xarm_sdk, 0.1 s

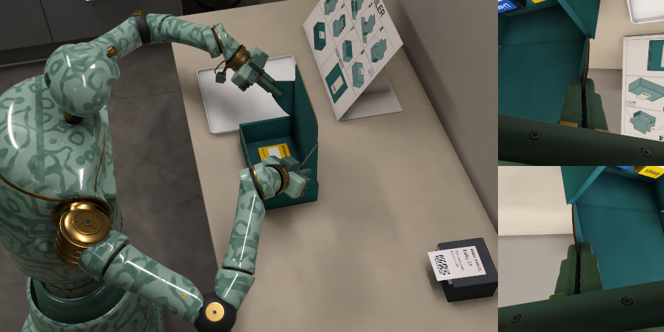R 620 -95 161, 66 48 -58, -60 80 -1, 2. L 618 178 161, 67 -44 -59, 56 83 2, 2. Base. Camera 307 -1074 1483, 11 61 -79, 98 -20 -2
right.set_servo_cartesian([619.7, -94.7, 161.3, -178.6, 54.2, -142.3])
right.set_gripper_position(18)
left.set_servo_cartesian([618.1, 178.4, 161.5, 177.8, 53.5, 143.9])
left.set_gripper_position(18)
base.move(0.0, 0.0, 0.0)

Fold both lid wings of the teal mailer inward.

right.set_servo_cartesian([612.5, -83.9, 156.9, -178.4, 55.5, -153.6])
right.set_gripper_position(2)
left.set_servo_cartesian([611.3, 168.3, 158.1, 177.1, 54.7, 154.4])
left.set_gripper_position(0)
base.move(-0.1, 0.0, 0.0)
